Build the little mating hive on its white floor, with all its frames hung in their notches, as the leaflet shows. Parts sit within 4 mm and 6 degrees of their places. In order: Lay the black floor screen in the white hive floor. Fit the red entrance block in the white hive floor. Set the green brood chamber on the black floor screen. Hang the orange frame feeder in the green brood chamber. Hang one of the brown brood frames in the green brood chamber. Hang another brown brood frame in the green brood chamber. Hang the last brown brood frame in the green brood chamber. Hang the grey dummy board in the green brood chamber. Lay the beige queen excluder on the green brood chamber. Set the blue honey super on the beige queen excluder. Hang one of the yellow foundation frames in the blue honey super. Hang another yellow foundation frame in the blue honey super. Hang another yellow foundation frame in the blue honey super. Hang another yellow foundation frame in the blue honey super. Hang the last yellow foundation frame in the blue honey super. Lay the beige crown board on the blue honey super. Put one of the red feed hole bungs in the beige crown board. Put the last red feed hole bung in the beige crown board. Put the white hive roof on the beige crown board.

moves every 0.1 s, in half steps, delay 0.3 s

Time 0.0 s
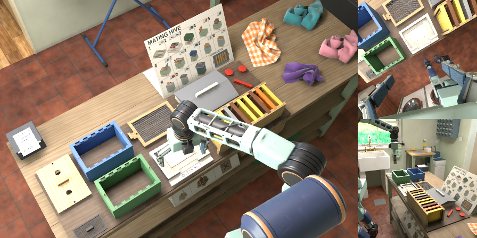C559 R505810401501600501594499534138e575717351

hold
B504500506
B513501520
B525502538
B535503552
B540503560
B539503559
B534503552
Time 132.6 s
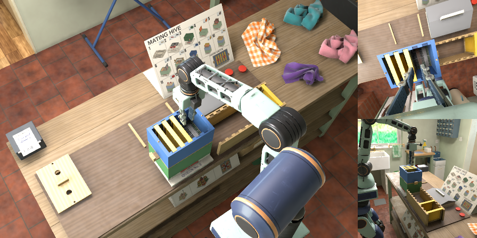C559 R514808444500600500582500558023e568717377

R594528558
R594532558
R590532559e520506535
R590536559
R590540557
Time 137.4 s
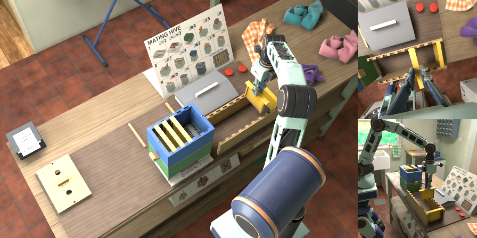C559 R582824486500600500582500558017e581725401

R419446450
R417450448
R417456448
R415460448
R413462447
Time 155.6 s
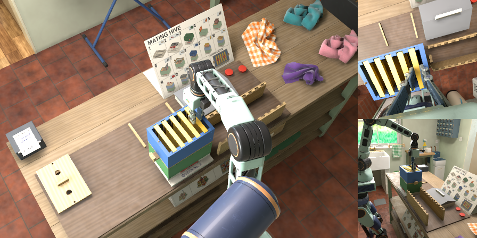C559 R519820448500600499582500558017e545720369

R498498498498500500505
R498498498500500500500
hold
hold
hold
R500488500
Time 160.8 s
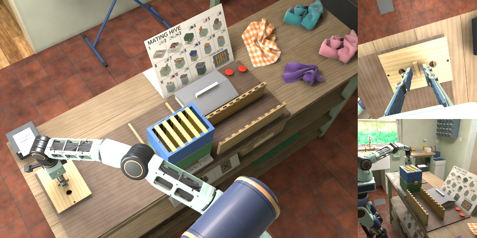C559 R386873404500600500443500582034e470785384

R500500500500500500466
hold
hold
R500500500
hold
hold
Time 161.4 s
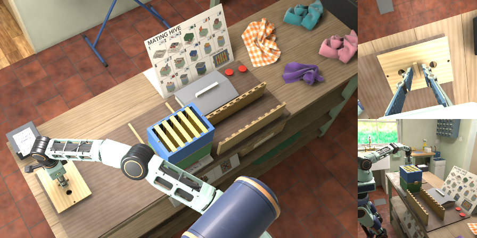C559 R386874404500600500443500582026e470786384

hold
hold
R500486500
R502470502
R509444503500508500500
R521424505500520500500
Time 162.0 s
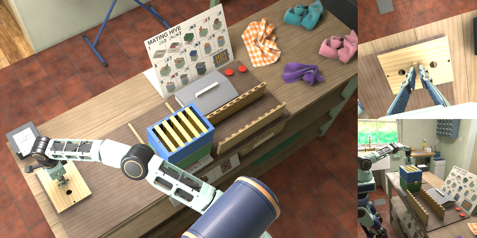C559 R386874404500600500443500582013e470786384

R542412512500528500500e542422522
R562412519500532498500
R574416523498534498500
R578422522498536498500
R585426523500536498500
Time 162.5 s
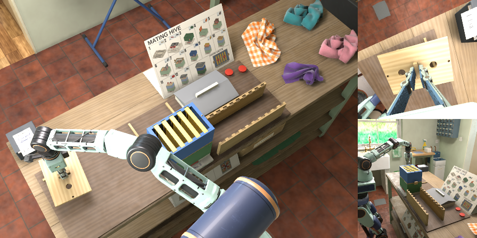C559 R394853407499600501460499591013e479768387

R587428525500534498500
R587430525498532498500
R589432525498532498500
R591434526498532498500
R591436526500532498500
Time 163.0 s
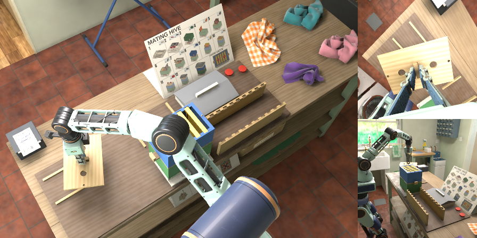C559 R416833413499600500490500600013e500744388

R591438526499532496500
R591438526498532498500
R593440526498532498500
R593442526500532498500
R593444526500532498500
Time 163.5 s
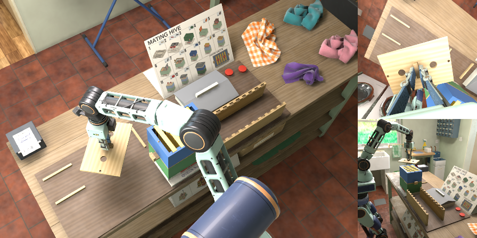C559 R441816420499600500520500598013e519729381

R595444528498532498500
R596448530498532498500
R598454529500534498500
R600460529500534498500
R604468528500534498500
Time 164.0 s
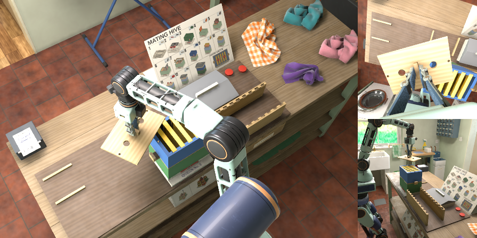C559 R467801427500600499549501587013e533721370

R604484530500536500500
R602502531500534500500
R585534525500528498500
R564560520500522498500
R536572511500514498500
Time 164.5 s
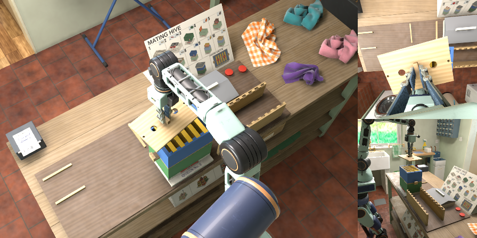C559 R495795435499600499574501567013e542718360

R519566505
R506546501
R500526500
R498510500
hold
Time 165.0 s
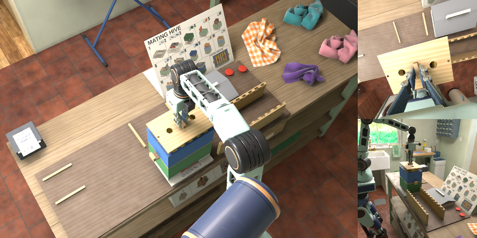C559 R505811438500600499581501558013e543718362

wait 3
R500504500502502500500
R500508500
R500514500
R500516500
R500514500
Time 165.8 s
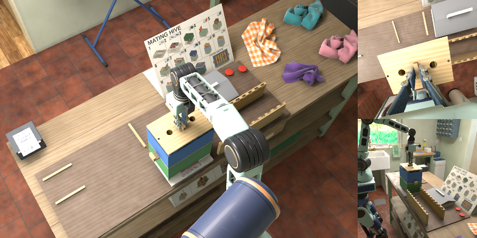C559 R504813438500600500582500558013e542718362

R500508500
hold
hold
R500502500500500500515
R500500500
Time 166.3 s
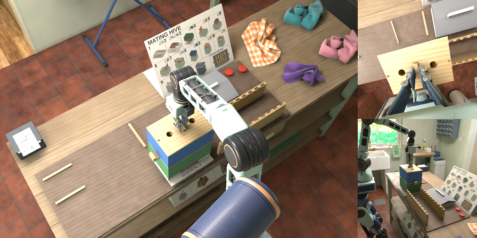C559 R504816438500600500582500558013e542718363

hold
R502498500
R502488500
R500476498
R500466498
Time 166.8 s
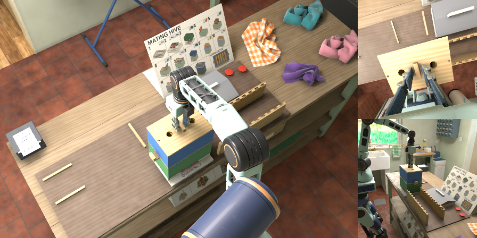C559 R504816438500600500582500558028e542718363

R500460500
R500466502
R500476500
R500484500
R500490500
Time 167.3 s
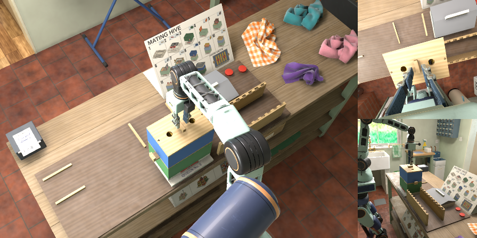C559 R504808438500600500582500558028e543718360

R500494500
hold
hold
hold
B500499500
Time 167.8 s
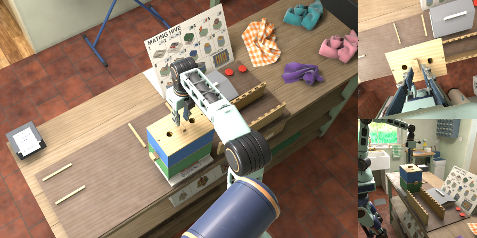C559 R504805437500600500582500558028e543718360

B500496500
B500492500
R500500502 B500487500
B500483500
B500479500
B500475500
B500472500
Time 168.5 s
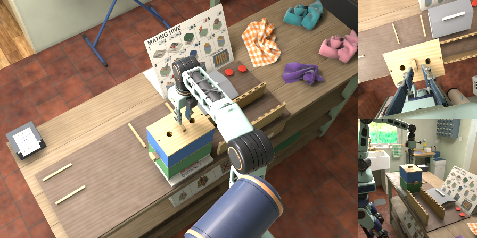C559 R507805439500600500582500558028e545718362

B499470500
B499467499
B500465499
B500464500
B500463500
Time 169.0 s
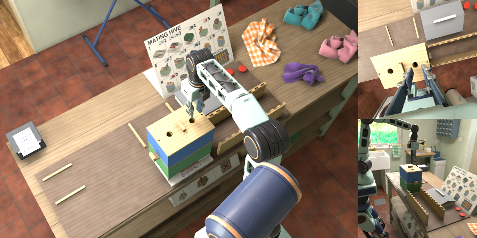C559 R520805448500600500582500558028e560718371

B500462500
B500462500
B499463500
B499463500
B500465500
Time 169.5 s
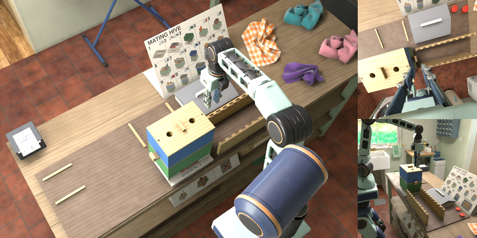C559 R536805460500600500582500558028e576718383

B500466499
B500469499
B500473500
B500476500
B500478500
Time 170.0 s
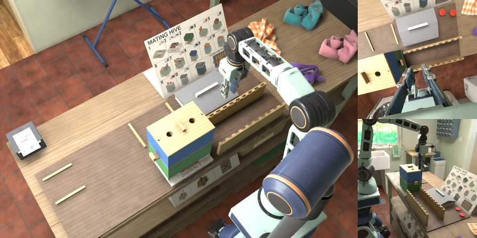C559 R552805471500600500582500558028e592718394

B500482500
B500487500
B499491500
B499495500
hold
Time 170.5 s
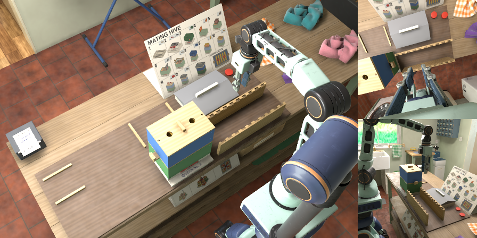C559 R562805478500600500582500558028e601718400

hold
hold
hold
hold
R500506510500500500518
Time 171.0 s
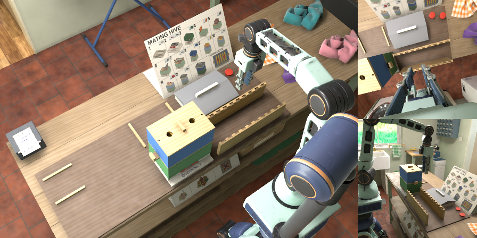C559 R563805479500600500582500558028e602718401

R499514522
R499528543
R497540561
R496552578
R497556583
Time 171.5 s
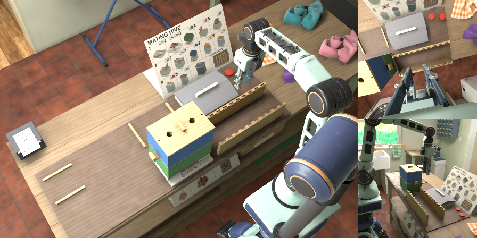C559 R563807482500600500582500558042e601718403

R497560587
R497560587
R497560587
R495560586
R495562584
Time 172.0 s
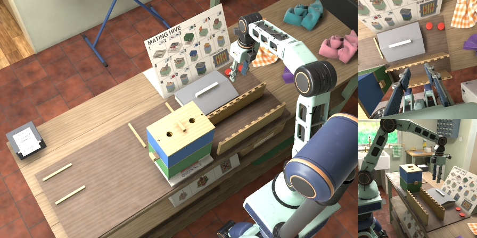C559 R563823506500600499582500557046e597728429

R497564582
R497566582
R495566582504498499500
R494570580
R494574576
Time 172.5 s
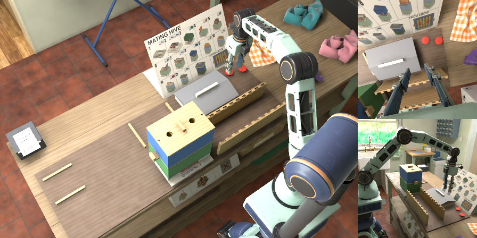C559 R562841528500600499582501557046e593745450

R495578570
R495578559
R496568541
R498558527
R498538512
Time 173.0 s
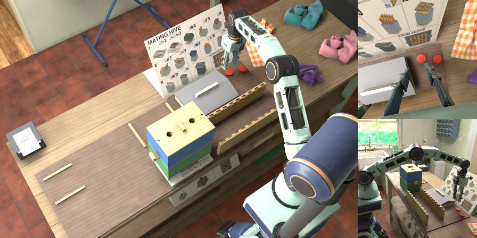C559 R561861547501600499582500558046e588771466

R499522504
hold
hold
hold
R500500500
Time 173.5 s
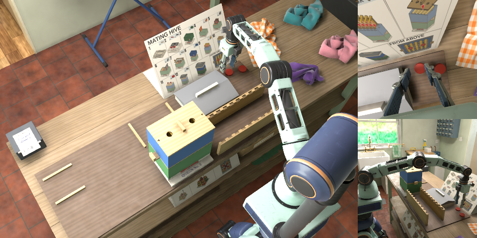C559 R561870550500600500582500558046e587779469

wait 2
R506506499
R512512496
R516522496
R514526498
R508526499
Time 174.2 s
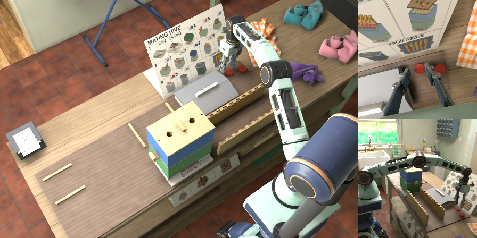C559 R562871550500600500582500558046e588778469

R502518500
R500510500
R500506500
hold
hold
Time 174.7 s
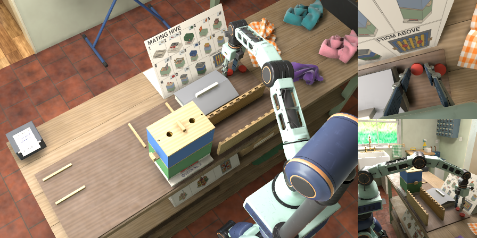C559 R564877549500600500582500558046e589779469

R498500498500500500460
R500500500500500500460
R500500500500500500460
R500500500498500500490
R500500500500500500490
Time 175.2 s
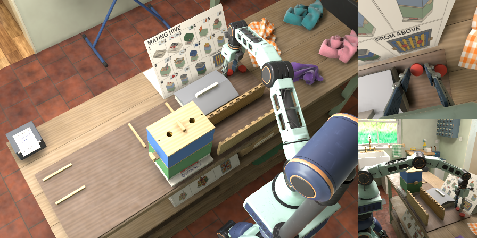C559 R564877549500600500582500558041e588779469

R500500500500500500490
R500500500
hold
hold
hold
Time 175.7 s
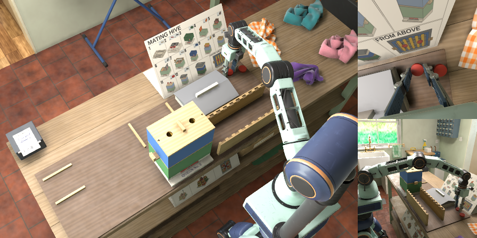C559 R564877549500600500582500558038e588780469

hold
R500488500
R500470500
R497442494
R494420489
R486406476
R478404463
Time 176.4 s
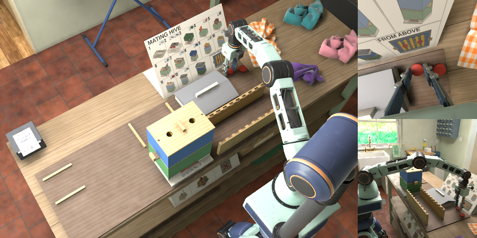C559 R564875549500600500582500558038e589778469

R472406448
R466414438
R463424433
R458432428
R455436422e500442447
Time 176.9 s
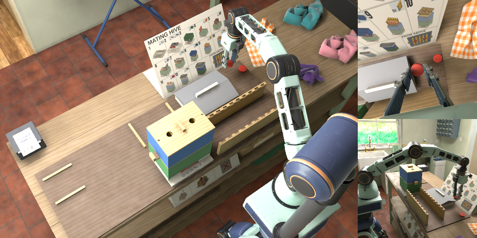C559 R559848540500600501582499558038e588756457

R453440418e500446447
R453444416
R450450415
R450454413
R450456413
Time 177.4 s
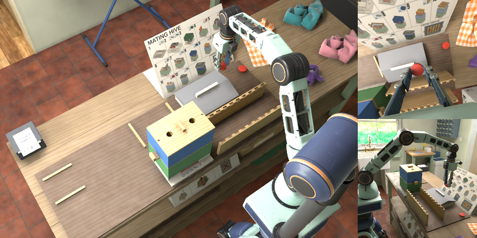C559 R546830520500600501581499558038e587739441

R450460413
R448462411
R445464409
R445466409
R447466407496500501500
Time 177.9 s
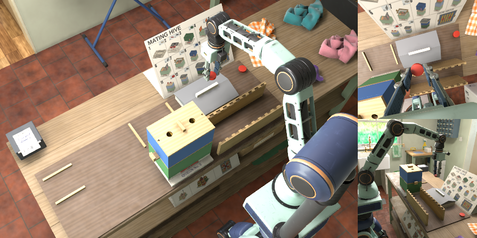C559 R532818496500600501581499558038e586729426

R447466407
R447470409
R447472409
R445474409
R445478407
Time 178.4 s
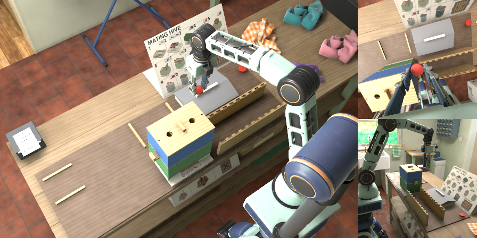C559 R519809473500600500581500558038e585725416

R445484405
R445490405
R448502411500498500500
R451516421
R467534444
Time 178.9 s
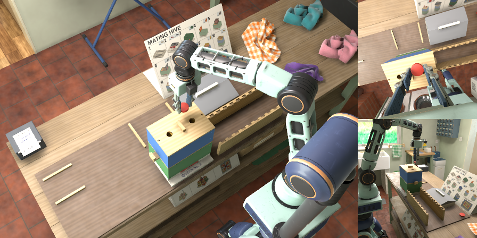C559 R503803446500600500581500558038e581723407

R483544470
R494538489
R498524498
R500510500
hold
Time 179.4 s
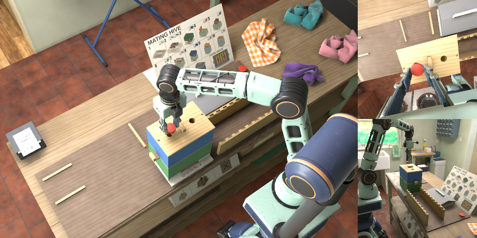C559 R494809430501600500581500559038e577724406

hold
R500500500
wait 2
R500506500
R498510500500502500500
R498516500
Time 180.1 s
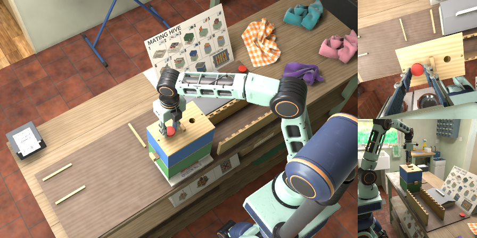C559 R493812430500600500581500559038e576724406

R498520500
R500516500500500502500
R500510502
hold
hold
